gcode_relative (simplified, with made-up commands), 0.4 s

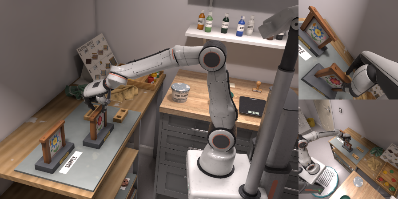R 650 -207 188, -4 -37 -93, 97 -22 5, 19, tips 20 35 177, 22 89 179, 10 62 94, -14 59 83, -31 58 75. Base. Camera 350 1090 981, 3 -87 -48, -100 -6 6

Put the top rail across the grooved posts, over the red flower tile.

G91 G1 X-1.3 Y0.7 Z12.4 A0.0 B0.0 C0.0 S48.7
M100 (thumb) 0.8 -14.1 0.0
M100 (index) 0.1 17.1 -0.4
M100 (middle) -0.3 0.1 5.3
M100 (ring) 0.1 -1.3 6.1
M100 (little) -0.4 0.3 4.2
